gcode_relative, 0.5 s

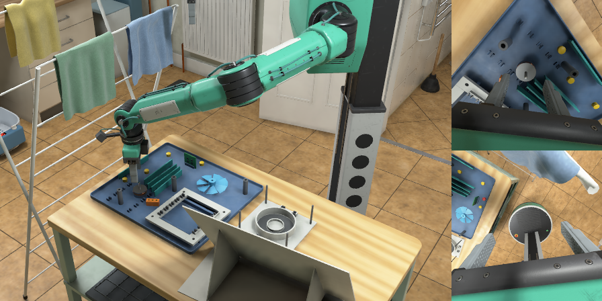R 499 -39 1297, 0 0 -100, 0 -100 0, 110. L 687 375 952, 0 0 -100, -7 -100 0, 56. Base. Camera 503 1781 2018, -5 -82 -58, -100 6 1

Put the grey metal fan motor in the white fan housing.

T1 G91 G1 X0.0 Y0.1 Z0.0
T2 G91 G1 X-5.8 Y0.8 Z-4.3
